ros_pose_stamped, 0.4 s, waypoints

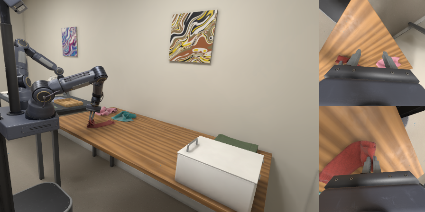R 446 -82 65, -20 13 -97, -79 57 24, 7. L 421 262 213, 18 -18 -97, 70 71 0, 66. Base. Camera -351 -1351 550, 79 57 -23, 60 -80 8
right_pose: {position: {x: 0.4456, y: -0.0817, z: 0.0653}, orientation: {x: 0.454, y: -0.883, z: -0.104, w: 0.060}}
right_gripper: {position: 0.0067}
left_pose: {position: {x: 0.4207, y: 0.2623, z: 0.2126}, orientation: {x: 0.378, y: 0.917, z: -0.049, w: 0.120}}
left_gripper: {position: 0.0658}
base: {forward: 0.0000, left: 0.0000, turn_left: 0.000}

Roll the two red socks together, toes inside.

right_pose: {position: {x: 0.4564, y: -0.0898, z: 0.0729}, orientation: {x: 0.509, y: -0.843, z: -0.150, w: 0.088}}
right_gripper: {position: 0.0059}
left_pose: {position: {x: 0.4207, y: 0.2623, z: 0.2123}, orientation: {x: 0.377, y: 0.917, z: -0.048, w: 0.120}}
base: {forward: -0.0002, left: 0.0001, turn_left: 0.000}
